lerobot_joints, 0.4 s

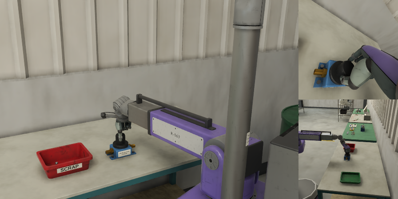R joints 10 88 128 -23 -58 41, 739 -176 91, 0 0 -100, 72 -69 0, 18, tips 15 19 122, 19 72 123, 7 33 70, -8 29 64, -17 31 56. Torso joints 664. Camera -368 817 759, 65 -70 -31, -73 -68 1
{"j1.pos": 10.4, "j2.pos": 88.0, "j3.pos": 127.7, "j4.pos": -23.1, "j5.pos": -57.9, "j6.pos": 40.5, "grip.pos": 19, "thumb_x.pos": 14.6, "thumb_y.pos": 19.3, "thumb_z.pos": 121.6, "index_x.pos": 19.1, "index_y.pos": 71.7, "index_z.pos": 123.4, "middle_x.pos": 6.9, "middle_y.pos": 32.7, "middle_z.pos": 69.9, "ring_x.pos": -7.8, "ring_y.pos": 28.8, "ring_z.pos": 64.4, "little_x.pos": -16.7, "little_y.pos": 30.7, "little_z.pos": 56.1, "t1.pos": 664.4}

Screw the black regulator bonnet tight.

{"j1.pos": 9.8, "j2.pos": 88.0, "j3.pos": 130.2, "j4.pos": -24.8, "j5.pos": -59.3, "j6.pos": 44.4, "grip.pos": 3, "thumb_x.pos": 22.2, "thumb_y.pos": 50.3, "thumb_z.pos": 110.6, "index_x.pos": 20.6, "index_y.pos": 36.7, "index_z.pos": 111.9, "middle_x.pos": 6.9, "middle_y.pos": 32.4, "middle_z.pos": 69.7, "ring_x.pos": -8.0, "ring_y.pos": 29.2, "ring_z.pos": 63.1, "little_x.pos": -16.2, "little_y.pos": 30.7, "little_z.pos": 56.7, "t1.pos": 664.5}
